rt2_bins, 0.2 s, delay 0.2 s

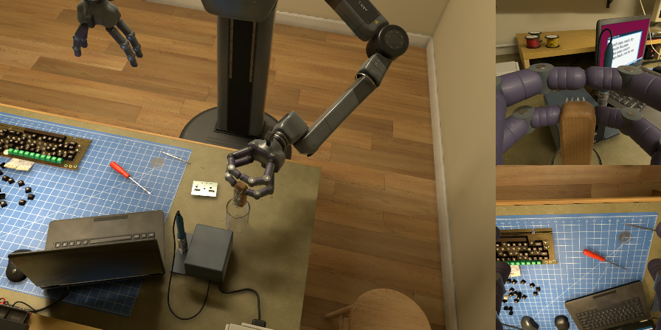R 476 -306 336, 0 0 -100, 0 100 0, 151, tips 22 -87 176, 22 87 176, -22 87 176, -22 -87 176. L 774 163 212, 91 -41 -5, -41 -91 0, 0, tips 22 13 151, 22 -3 148, -22 -25 155, -22 24 156. Camera 1443 279 1188, -61 -9 -79, -20 98 5

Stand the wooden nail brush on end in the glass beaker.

0 128 128 128 128 128 128 0 128 128 128 128 128 128 128 128 128 128 128 128 127 128 120 128 128 128 235 128 126 128 128 130 127 128 130 127 128 126 127
